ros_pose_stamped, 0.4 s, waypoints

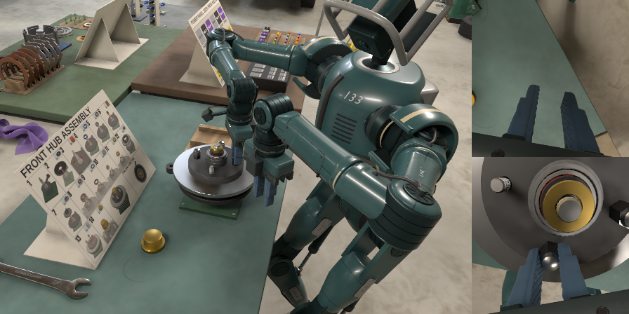R 340 -101 154, 0 0 -100, -6 -100 0, 18. L 369 170 244, -1 0 -100, -28 96 0, 25. Base. Camera 679 826 845, -28 -77 -57, -95 30 6
right_pose: {position: {x: 0.3398, y: -0.1013, z: 0.1538}, orientation: {x: -1.000, y: 0.028, z: -0.002, w: 0.002}}
right_gripper: {position: 0.0182}
left_pose: {position: {x: 0.3692, y: 0.1697, z: 0.2439}, orientation: {x: 0.143, y: -0.990, z: -0.002, w: 0.004}}
left_gripper: {position: 0.0251}
base: {forward: 0.0000, left: 0.0000, turn_left: 0.000}

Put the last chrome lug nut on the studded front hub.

right_pose: {position: {x: 0.3388, y: -0.1020, z: 0.1538}, orientation: {x: -0.999, y: 0.037, z: 0.003, w: -0.001}}
right_gripper: {position: 0.0332}
left_pose: {position: {x: 0.3684, y: 0.1693, z: 0.2441}, orientation: {x: 0.143, y: -0.990, z: -0.002, w: 0.003}}
base: {forward: 0.0000, left: 0.0001, turn_left: 0.000}
